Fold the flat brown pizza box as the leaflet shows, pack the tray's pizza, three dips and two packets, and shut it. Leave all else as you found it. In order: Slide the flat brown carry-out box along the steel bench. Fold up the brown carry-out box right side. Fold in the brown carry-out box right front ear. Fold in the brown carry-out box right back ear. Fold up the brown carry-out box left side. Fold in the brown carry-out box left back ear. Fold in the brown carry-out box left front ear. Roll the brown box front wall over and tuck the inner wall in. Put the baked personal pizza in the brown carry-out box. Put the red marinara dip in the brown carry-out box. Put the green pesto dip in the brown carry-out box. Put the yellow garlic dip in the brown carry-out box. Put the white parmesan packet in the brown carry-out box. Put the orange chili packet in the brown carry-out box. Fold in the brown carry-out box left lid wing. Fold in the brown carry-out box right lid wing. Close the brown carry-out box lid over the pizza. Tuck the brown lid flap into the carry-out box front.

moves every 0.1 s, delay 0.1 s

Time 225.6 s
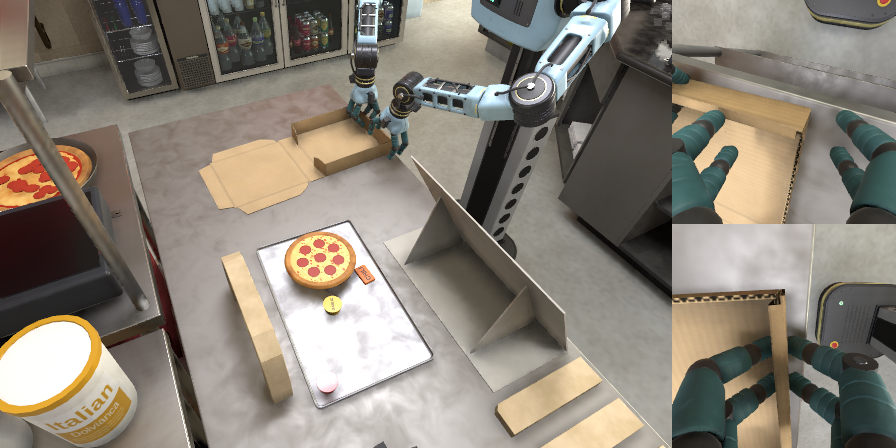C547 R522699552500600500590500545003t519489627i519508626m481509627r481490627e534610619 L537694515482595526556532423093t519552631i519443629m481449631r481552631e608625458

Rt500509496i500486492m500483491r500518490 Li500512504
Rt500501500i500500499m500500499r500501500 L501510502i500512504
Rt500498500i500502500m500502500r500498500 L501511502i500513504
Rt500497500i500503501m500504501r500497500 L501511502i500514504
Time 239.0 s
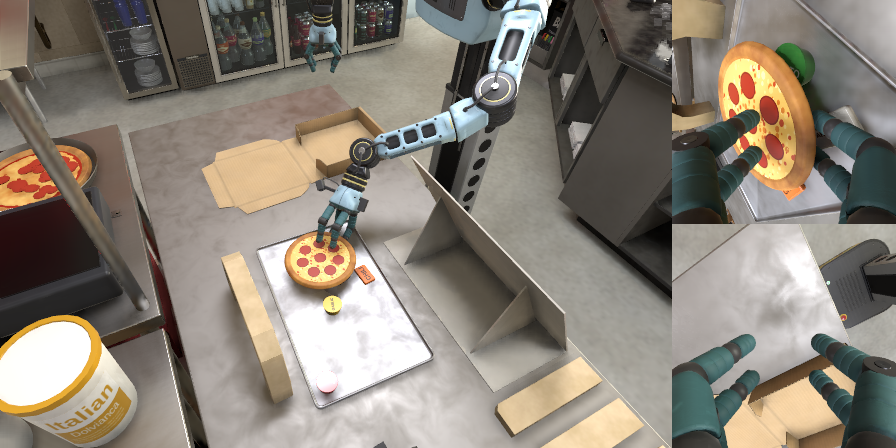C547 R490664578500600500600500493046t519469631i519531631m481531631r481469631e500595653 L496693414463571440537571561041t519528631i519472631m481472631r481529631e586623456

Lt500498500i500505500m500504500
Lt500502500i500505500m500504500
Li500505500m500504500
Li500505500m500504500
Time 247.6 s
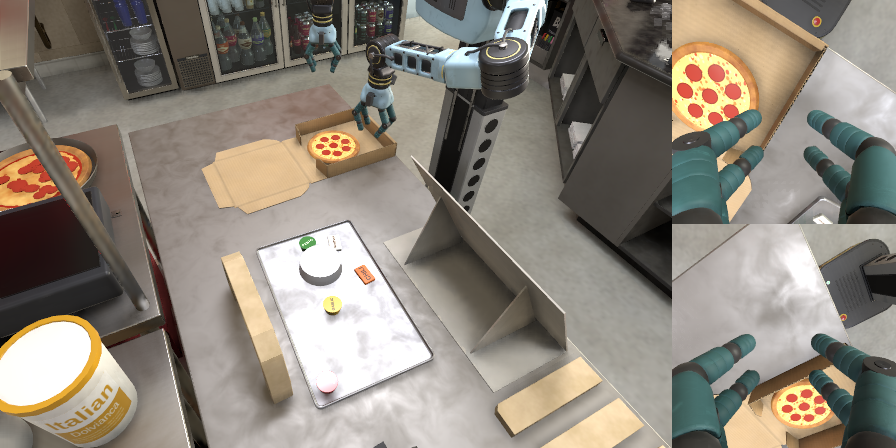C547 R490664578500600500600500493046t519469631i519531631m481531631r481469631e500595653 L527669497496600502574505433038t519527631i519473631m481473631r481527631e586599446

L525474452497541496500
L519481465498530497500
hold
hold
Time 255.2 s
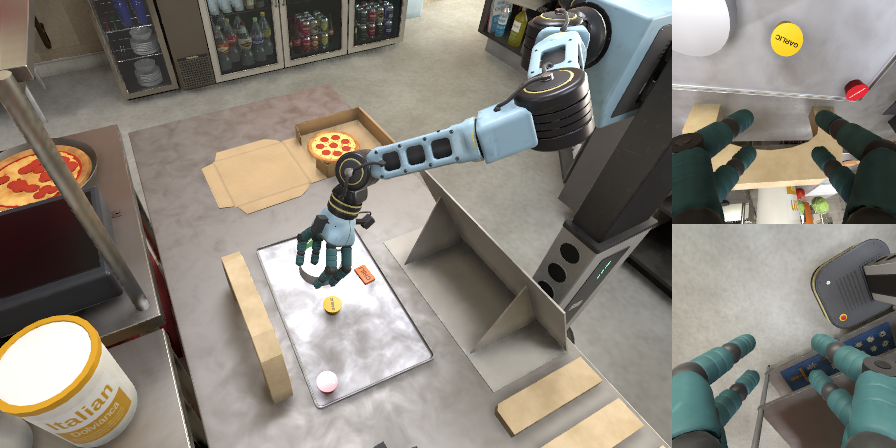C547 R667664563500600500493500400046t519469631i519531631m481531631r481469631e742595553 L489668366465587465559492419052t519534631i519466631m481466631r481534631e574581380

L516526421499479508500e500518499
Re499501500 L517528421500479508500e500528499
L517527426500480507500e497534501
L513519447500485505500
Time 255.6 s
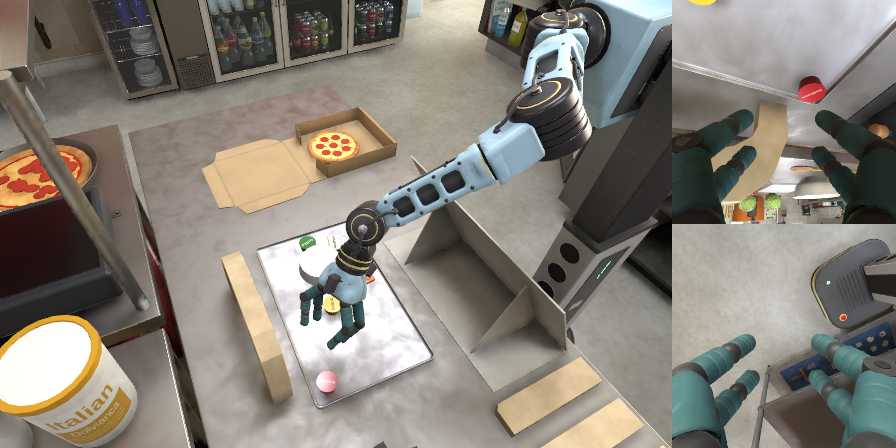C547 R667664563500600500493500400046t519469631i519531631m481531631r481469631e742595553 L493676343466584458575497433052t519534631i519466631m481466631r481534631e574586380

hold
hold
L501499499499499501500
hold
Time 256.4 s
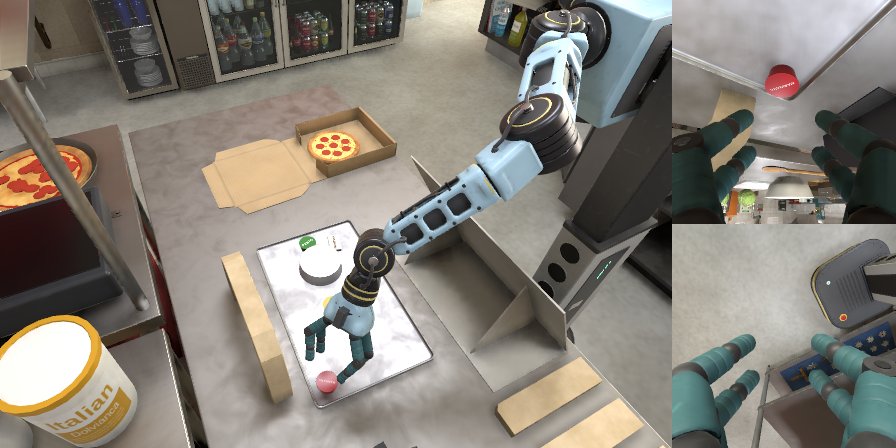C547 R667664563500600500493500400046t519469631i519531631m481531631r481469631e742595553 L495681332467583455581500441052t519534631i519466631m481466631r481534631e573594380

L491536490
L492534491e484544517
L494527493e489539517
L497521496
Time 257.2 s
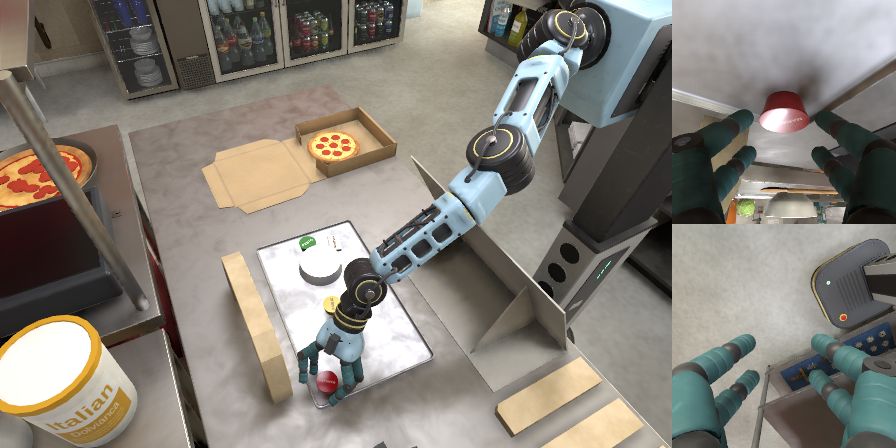C547 R667664563500600500493500400046t519469631i519531631m481531631r481469631e742595553 L492695329467583455581500441052t519534631i519466631m481466631r481534631e566611388

hold
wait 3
L501498501
L502498502
hold
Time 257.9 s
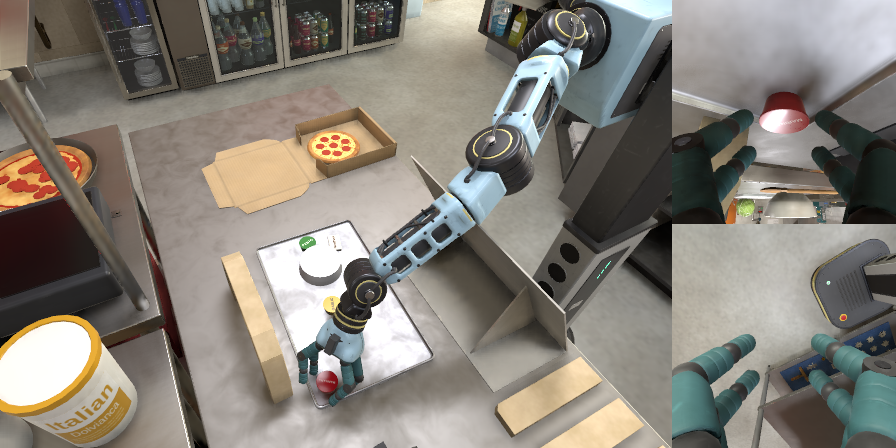C547 R667664563500600500493500400046t519469631i519531631m481531631r481469631e742595553 L492695329467583455581500441052t519534631i519466631m481466631r481534631e566611388

hold
L501499500
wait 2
Lt500495500i500505500m500505500r500495500
hold
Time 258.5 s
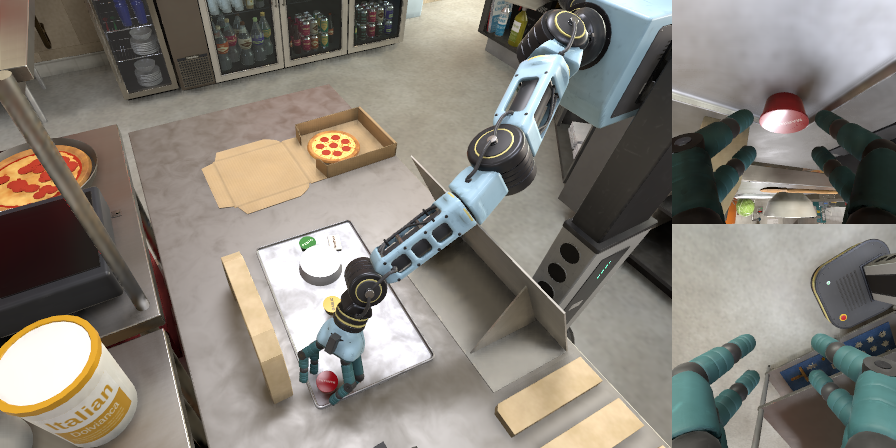C547 R667664563500600500493500400046t519469631i519531631m481531631r481469631e742595553 L492695329467583455581500441052t519534631i519466631m481466631r481534631e567611387

Li500505500m500505500
Lt500495500i500505500m500505500r500495500
Li500505500m500505500r500495500
Lt500496500i500505500m500505500r500495500
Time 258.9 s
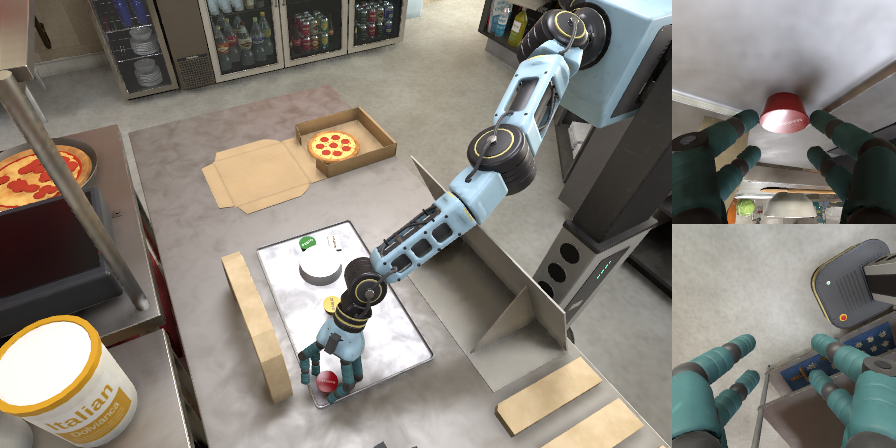C547 R667664563500600500493500400046t519469631i519531631m481531631r481469631e742595553 L492695329467583455581500441040t519528631i519472631m481472631r481528631e567611387

Lt500501500i500501500m500505500r500495500
Lm500505500r500495500
Lm500505500r500495500
Lm500505500r500495500
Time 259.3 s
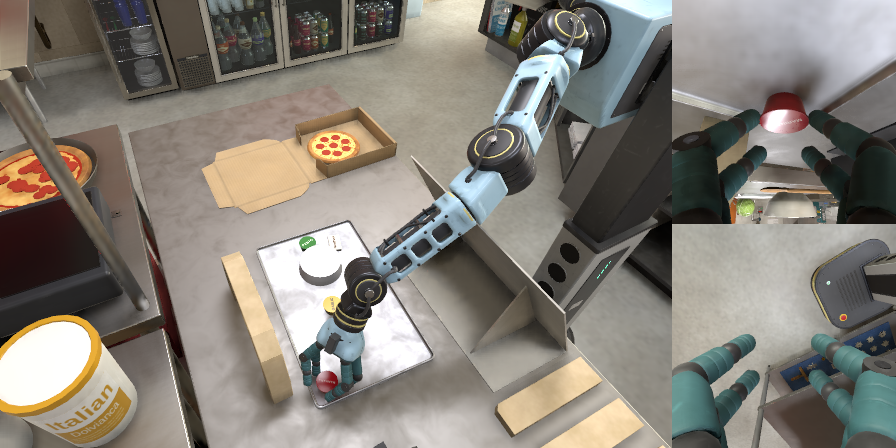C547 R667664563500600500493500400046t519469631i519531631m481531631r481469631e742595553 L492695329467583455581500441040t519529631i519472632m481478631r481523631e567611387

Lm500505500r500495500
Lm500505500r500495500
Lm500505500r500495500
Lm500505500r500495500
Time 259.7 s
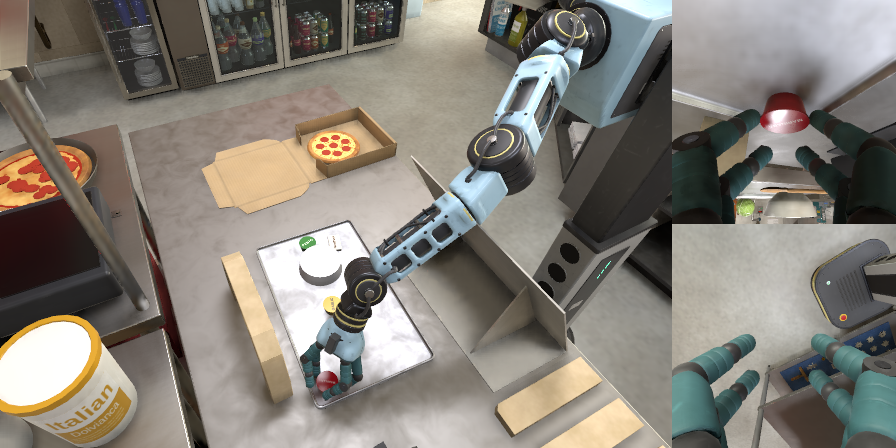C547 R667664563500600500493500400046t519469631i519531631m481531631r481469631e742595553 L492695329467583455581500441040t519529631i519472632m481483631r481517631e567611387

Lm500505500r500495500
Lm500505500r500495500
Lm500505500r500495500
Lm500505500r500495500
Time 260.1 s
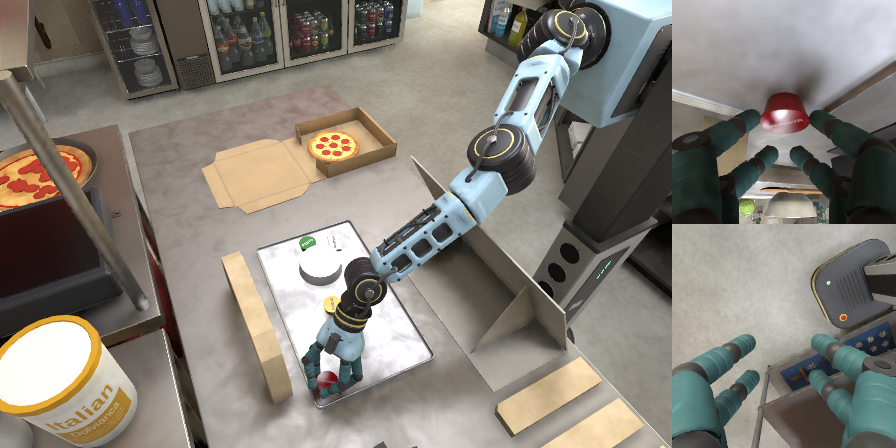C547 R667664563500600500493500400046t519469631i519531631m481531631r481469631e742595553 L492695329467583455581500441040t519529631i519472632m481489631r481512631e567611387

Lm500505500r500495500
Lm500505500r500495500
Li500502499m500501500r500499500
Lt500495499i500509498m500506497r500494497
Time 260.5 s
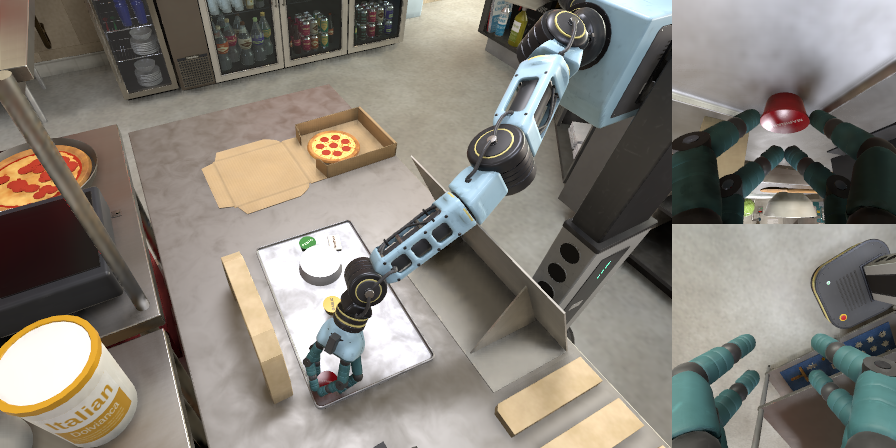C547 R667664563500600500493500400046t519469631i519531631m481531631r481469631e742595553 L492695329467583455581500441040t519529631i519472632m481493631r481507631e567611387

Lt500491498i500515496m500512494r500489494
Lt500488497i500518495m500515491r500485492
L502496501m500514492
L504489503m500514492r500486493e509491491
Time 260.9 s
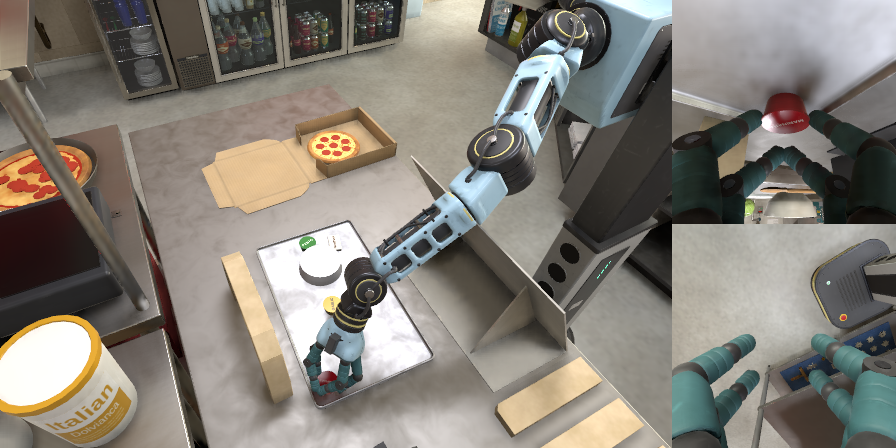C547 R667664563500600500493500400046t519469631i519531631m481531631r481469631e742595553 L492695329467583455581500441036t519527630i519475631m481495630r481506630e567611387

L506480506m500514493e517481486
L507470508e520473482
L507470508e519473485
L504478505
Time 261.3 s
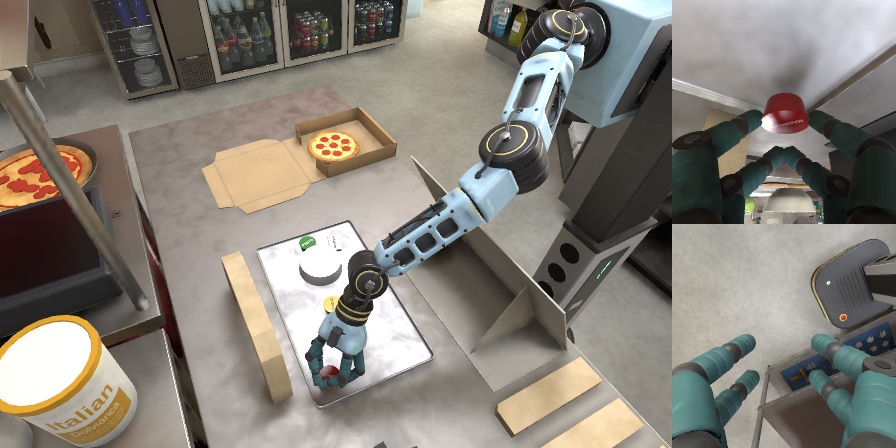C547 R667664563500600500493500400046t519469631i519531631m481531631r481469631e741595553 L494689331467583454581500441036t519527630i519475631m481495630r481506630e573603382

L502489503
hold
hold
hold
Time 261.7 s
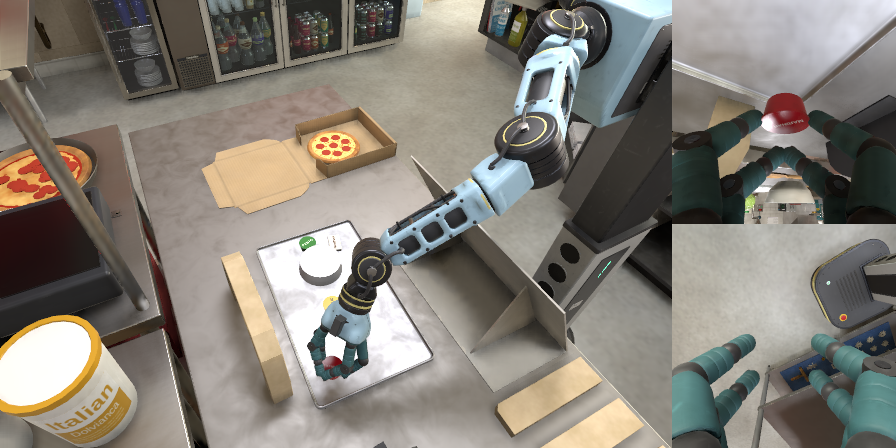C547 R667664563500600500493500400046t519469631i519531631m481531631r481469631e741595553 L494685332467583455581500441036t519527630i519475631m481495630r481506630e574601381

L501482516500501500500
L499466534500502500500e512463491
Re500501500 L495458555500504500500e504445493
L490461572500505500500e491443501
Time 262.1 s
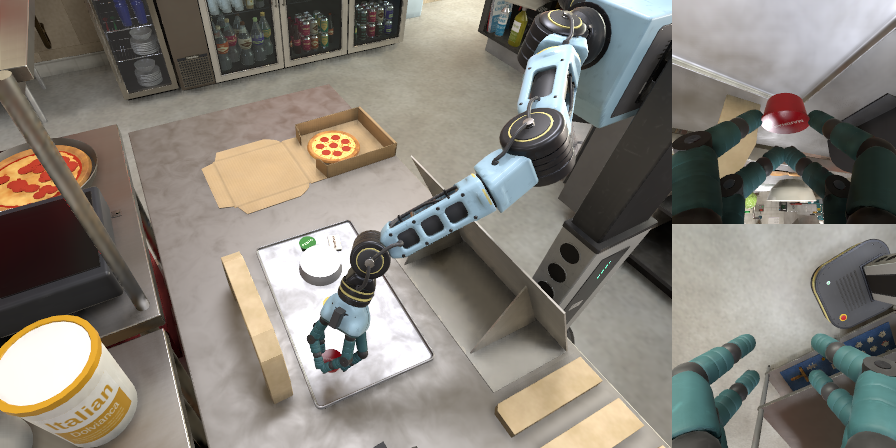C547 R667664563500600500493500400046t519469631i519531631m481531631r481469631e742595553 L494679338467583455580500440036t519527630i519475631m481495630r481506630e576592379

L487468582501506499500e485449507
L486473587501507499500
L487476588501507499500
L489479589501507499500
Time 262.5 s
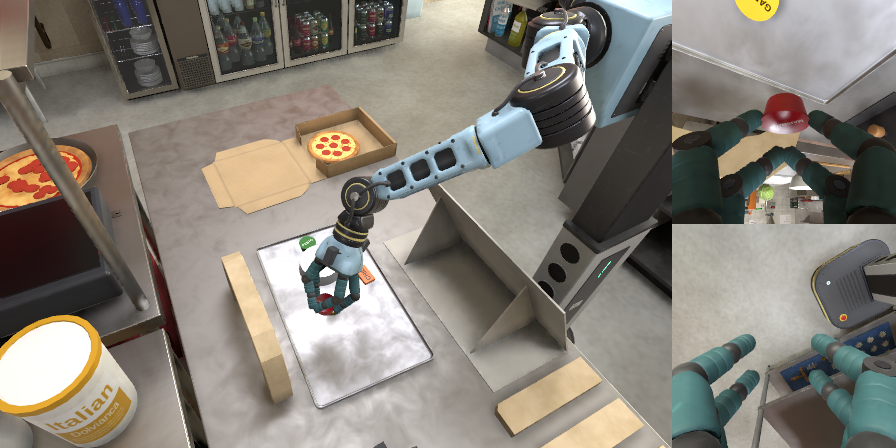C547 R667664563500600500493500400046t519469631i519531631m481531631r481469631e741595553 L490668364464583457576500435036t519527630i519475631m481495630r481506630e572578381

L492482590501507500500e482495509
L495486591500506500500e477502511
L498490592500506500500e472506514
L500494593500507500500e468510517
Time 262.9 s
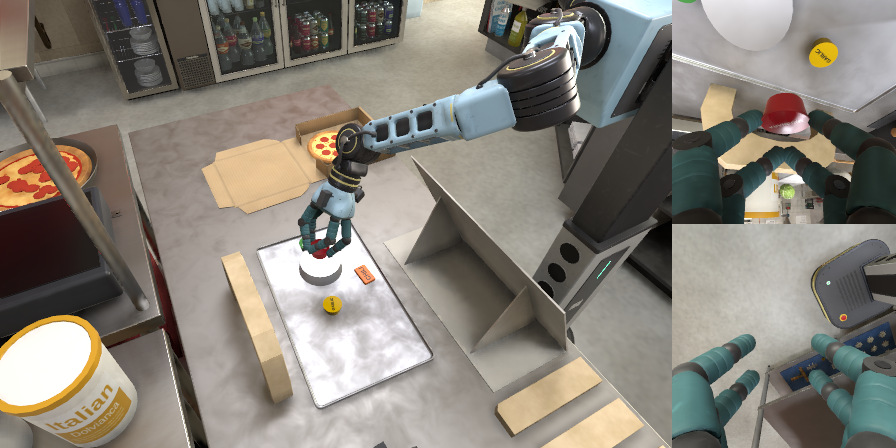C547 R667664563500600500493500400046t519469631i519531631m481531631r481469631e742595553 L487662394461583460571500430036t519527630i519475631m481495630r481506630e565577385

L502497593501507500500
L504499592501507500500
L506499592501506500500
L508501591501506500500
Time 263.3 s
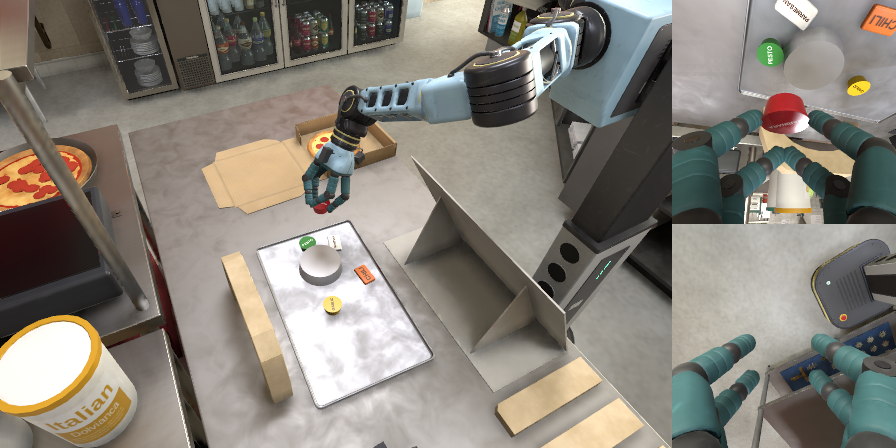C547 R667664563500600500493500400046t519469631i519531631m481531631r481469631e742595553 L488662424458583463566500425036t519527630i519475631m481495630r481506630e553581393

L511503589500506500500
L515506586500507500500
L521509583500507499500
L526511581501507499500
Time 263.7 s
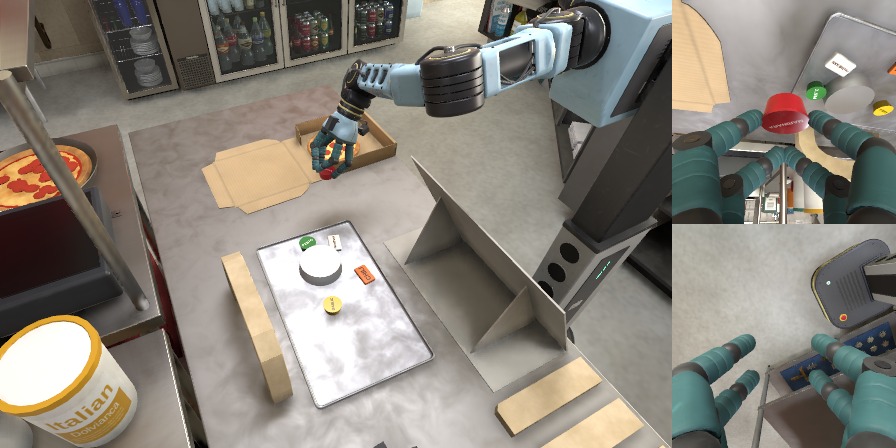C547 R667664563500600500493500400046t519469631i519531631m481531631r481469631e742595553 L492663454456583466560499420036t519527630i519475631m481495630r481506630e540587409

L532514578501506500500
L536517576501506500500
L540520574501506500500
L542521573501507500500e488519567
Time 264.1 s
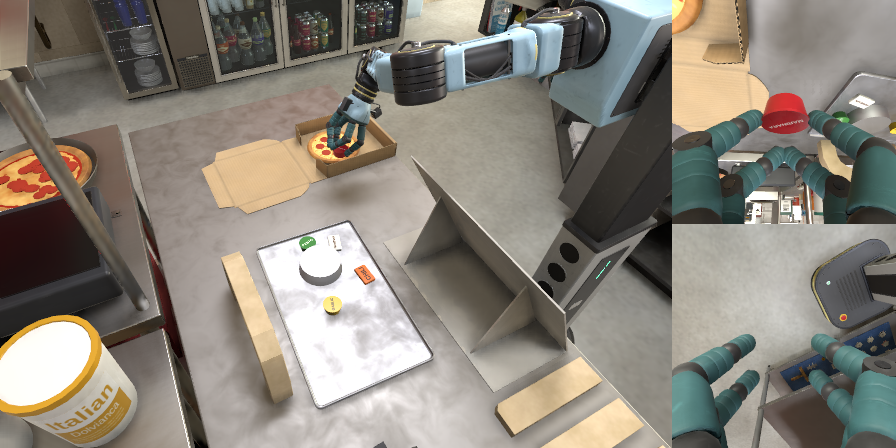C547 R667664563500600500493500400046t519469631i519531631m481531631r481469631e742595553 L501667476454583469555499417036t519527630i519475631m481495630r481506630e534591423

L543522572501507500500
L543521571501507500500
L542523568501506500500
L539526562501505499500
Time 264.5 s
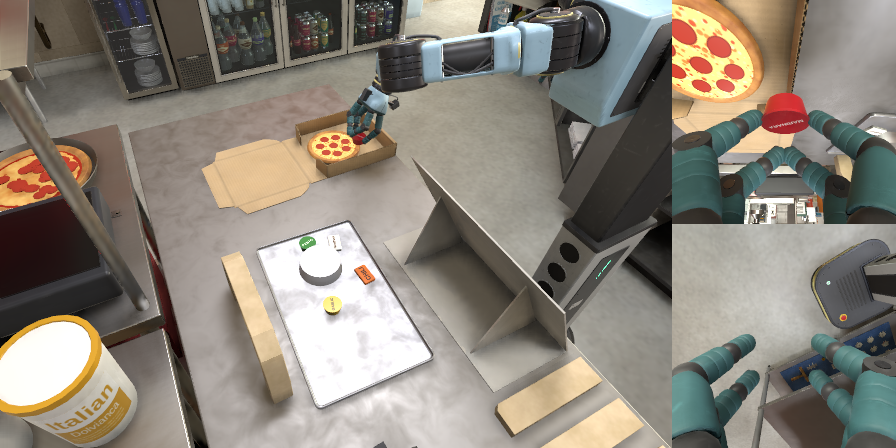C547 R667664563500600500493500400046t519469631i519531631m481531631r481469631e742595553 L517676503452583473548499412036t519527630i519475631m481495630r481506630e532600451

L528536544501504499500
L516544524
L506544508e511518520
L502536501501501500500
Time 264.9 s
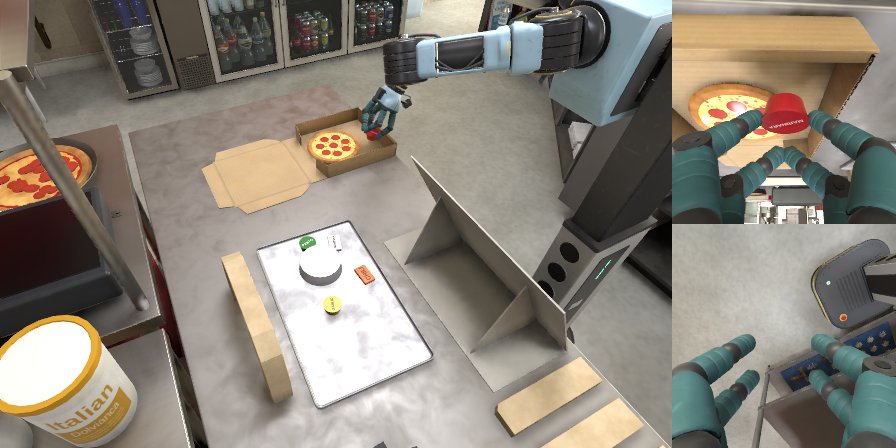C547 R667664563500600500493500400046t519469631i519531631m481531631r481469631e742595553 L525686517452584474545499411036t519527630i519475631m481495630r481506630e536606463

L500523498
L500511498
hold
hold
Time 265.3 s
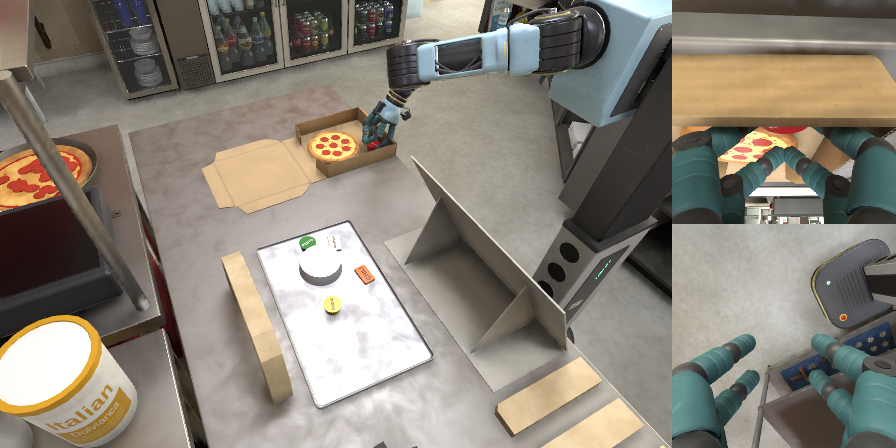C547 R667664563500600500493500400046t519469631i519531631m481531631r481469631e742595553 L526695517451584475545499411036t519527630i519475631m481495630r481506630e539610467

hold
hold
hold
L500499498
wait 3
Lt500492499i500513497m500511495r500489495
Lt500497499i500504499m500504498r500496498
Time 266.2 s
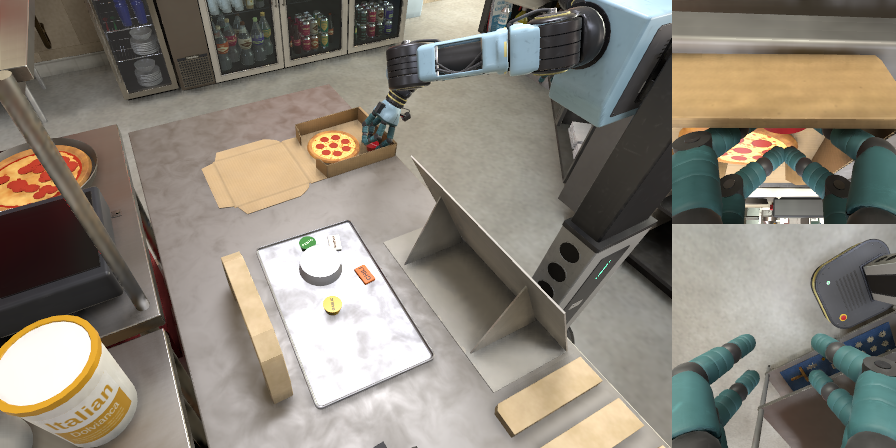C547 R667664563500600500493500400046t519469631i519531631m481531631r481469631e742595553 L526695517451584475545500410036t519527630i519475631m481495630r481506630e538610466

Lt500501500i500499500m500499500r500501500
Lt500503500i500497500m500497500r500503500
Lt500505500i500495500m500495500r500505500
Lt500511500i500490500m500479500r500521500
Lt500508501i500493500m500478501r500522501
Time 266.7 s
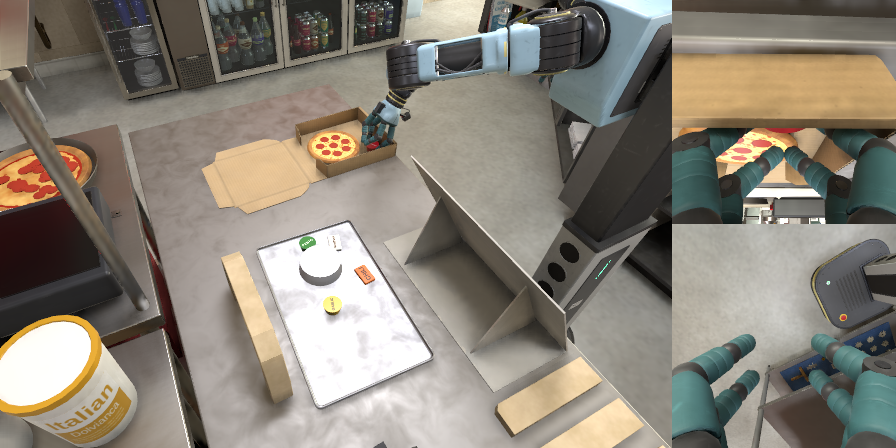C547 R667664563500600500493500400046t519469631i519531631m481531631r481469631e742595553 L526695517451584475545500410044t519531630i519471631m481491630r481510630e538610466

Lt500501500i500499500m500481500
L500499499t500494500m500490500
L500493499
L500485499m500498500
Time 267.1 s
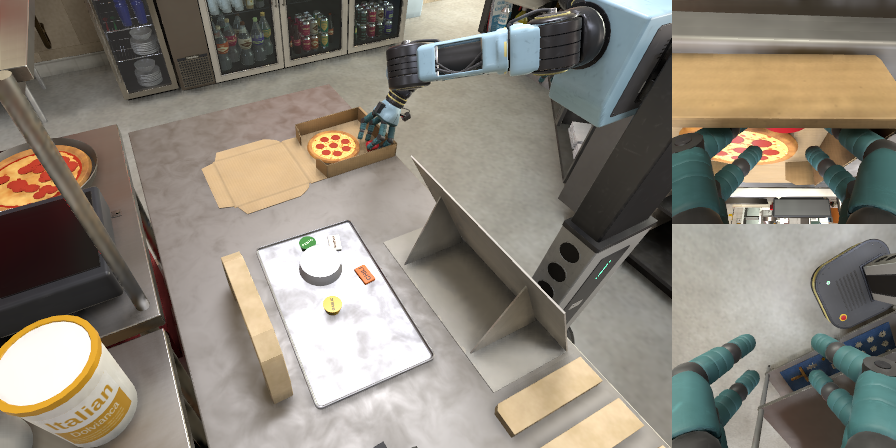C547 R667664563500600500493500400046t519469631i519531631m481531631r481469631e742595553 L526695517451584475545500410052t519535631i519467631m481471631r481529631e538610466

L498469496501499500500
L493458491502496500500r500501500
L478460474505487498500
L462470456508477497500
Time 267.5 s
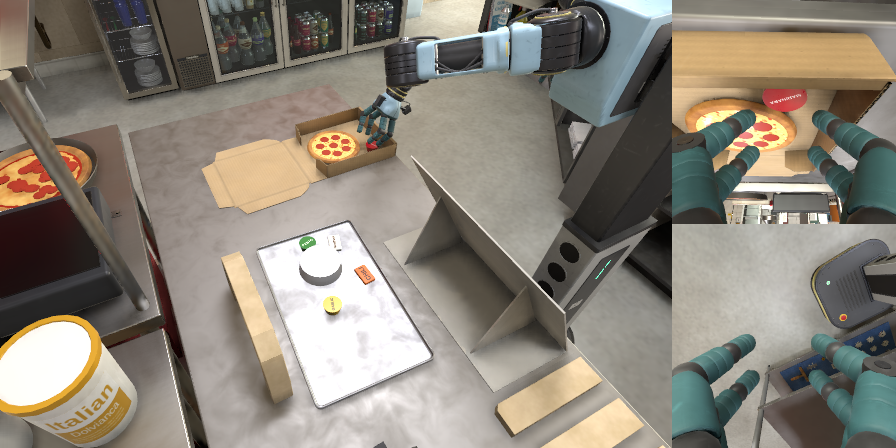C547 R667664563500600500493500400046t519469631i519531631m481531631r481469631e742595553 L525687516452584476545501411047t519531631i519468631m481469631r481530631e536606463

L450479443511470496500
L445484436512468496500
L446486434513467496500
L450489432513467496500
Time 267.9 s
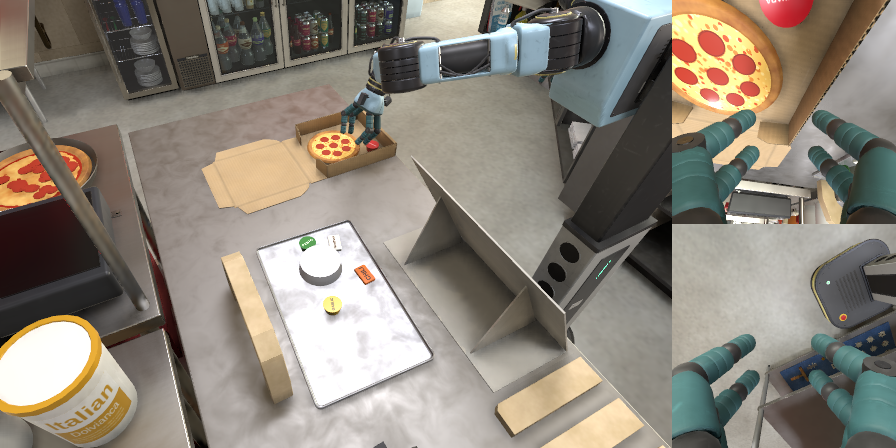C547 R667664563500600500493500400046t519469631i519531631m481531631r481469631e742595553 L508679498465590473572508431047t519531631i519469631m481469631r481531631e531598440

L455491430513467497500
L461494428513467497500
L467497425512467496500
L473500423513467496500
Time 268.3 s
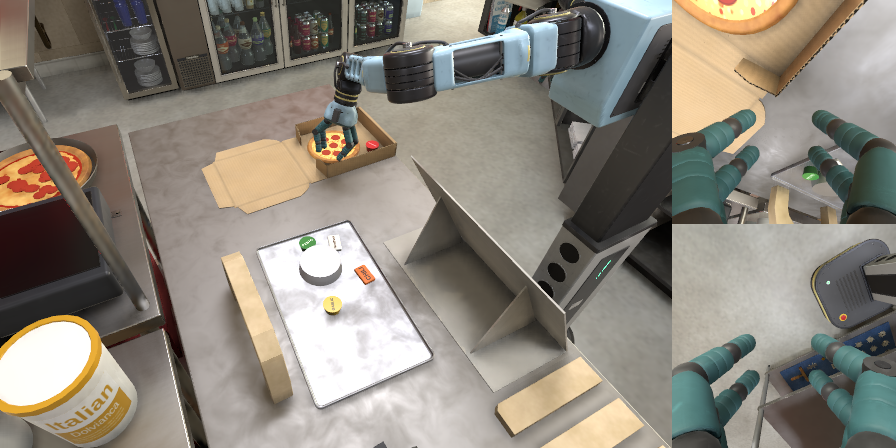C547 R667664563500600500493500400046t519469631i519531631m481531631r481469631e742595553 L493676476479595476593512464047t519531631i519469631m481469631r481531631e534592423

L479504421513468496500
Re499500500 L484506419513468497500e518485463
L487508418513468497500
L490509417513467496500
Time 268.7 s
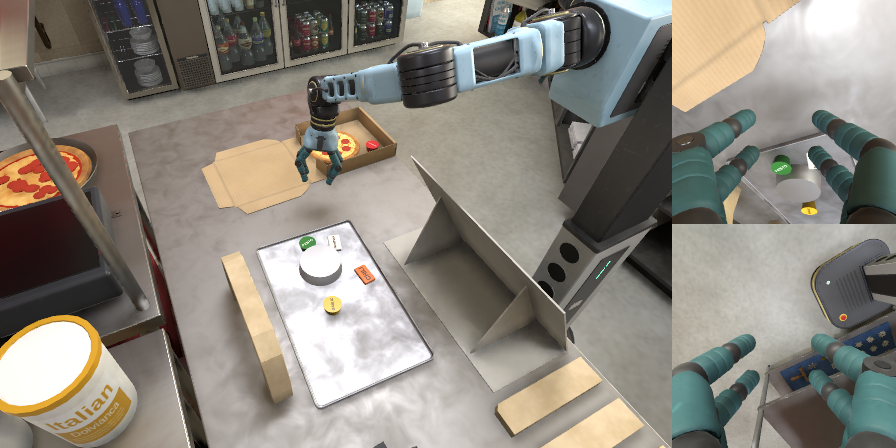C547 R667664563500600500493500400046t519469631i519531631m481531631r481469631e742595553 L486678454490598484600509497047t519531631i519469631m481469631r481531631e538587413

L491510416512468496500
L491509420512469497500
L494506442508478498500
L497502468
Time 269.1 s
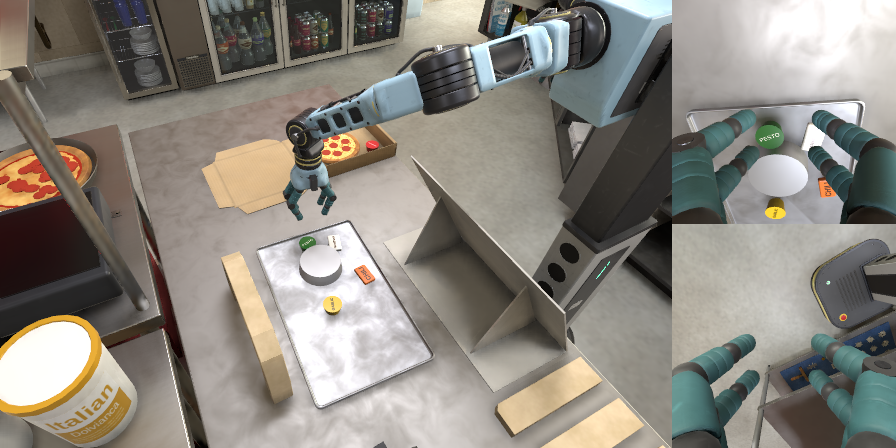C547 R667664563500600500493500400046t519469631i519531631m481531631r481469631e742595553 L482682424500600498593501538047t519531631i519469631m481469631r481531631e543585404

hold
hold
hold
hold
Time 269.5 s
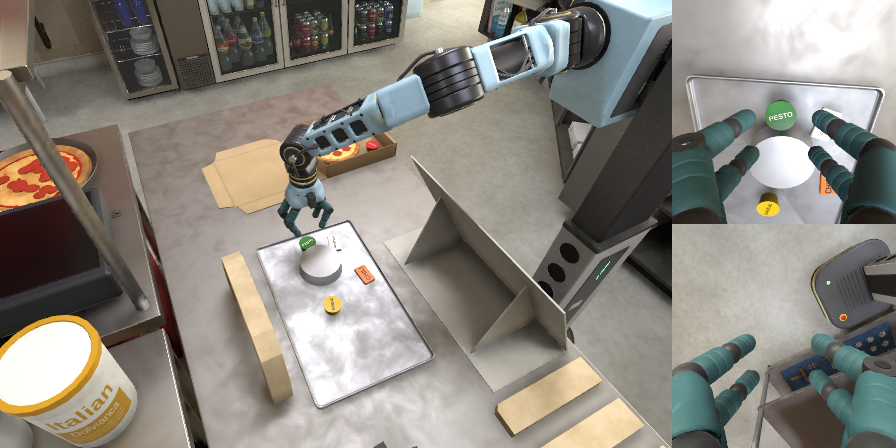C547 R667664563500600500493500400046t519469631i519531631m481531631r481469631e742595553 L481682419500600500590500544047t519531631i519469631m481469631r481531631e543585404

hold
hold
L502500500
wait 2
L502499500
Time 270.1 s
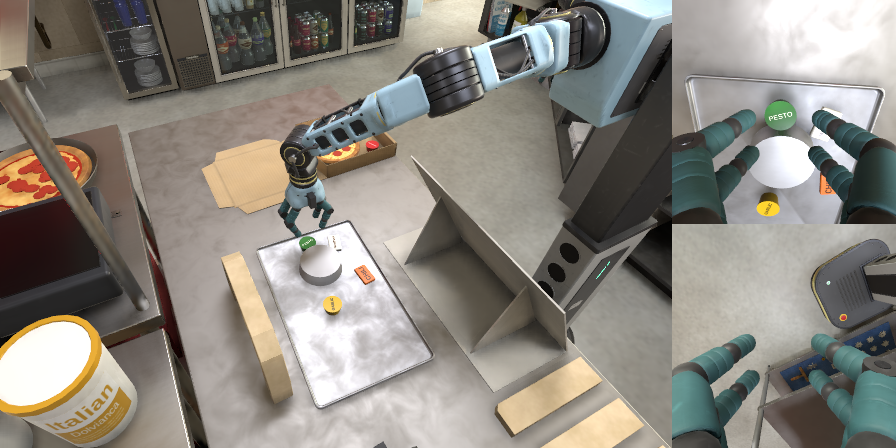C547 R667664563500600500493500400046t519469631i519531631m481531631r481469631e742595553 L481682419500600500590500544047t519531631i519469631m481469631r481531631e543585404

hold
hold
L500513498i500502500m500502500r500498500
L500528497i500501500m500501500r500500499
L500536497m500501500r500500499
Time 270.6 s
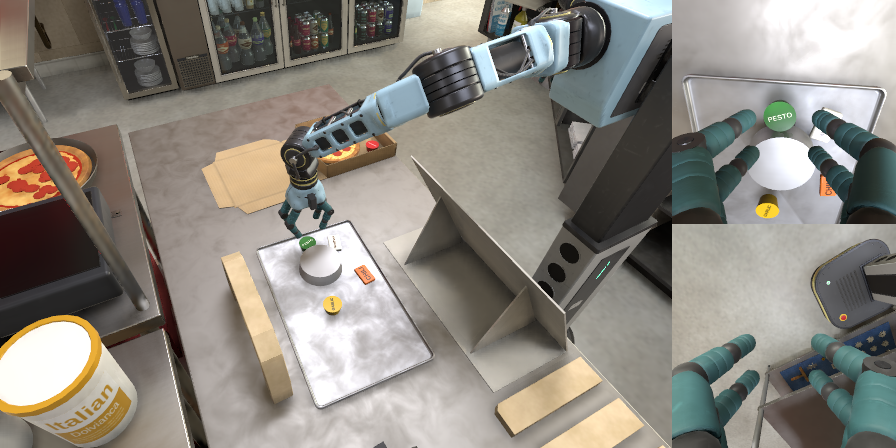C547 R667664563500600500493500400046t519469631i519531631m481531631r481469631e742595553 L481685419500600500590500544046t519531631i519469631m481470631r481530631e543585405

L500535498m500499500r500501500
L500527499
L501519498500500501500
L501511498
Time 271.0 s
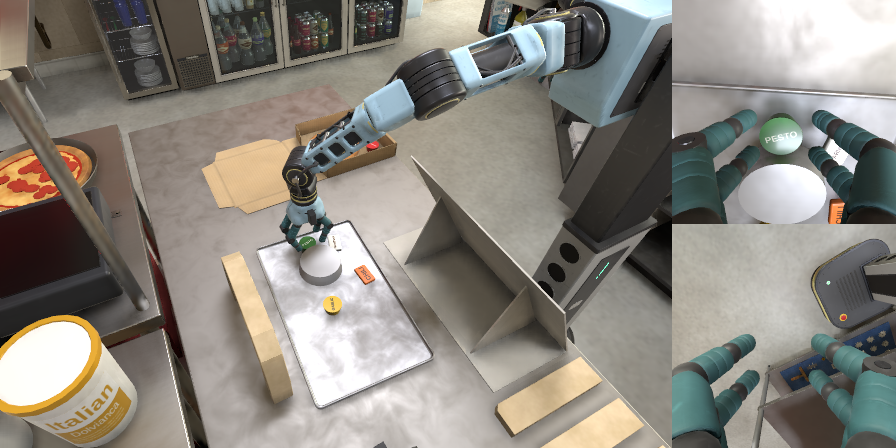C547 R667664563500600500493500400046t519469631i519531631m481531631r481469631e742595553 L481696419501600500590499544046t519531631i519469631m481470631r481531631e538590412

hold
L501501500
hold
hold
hold
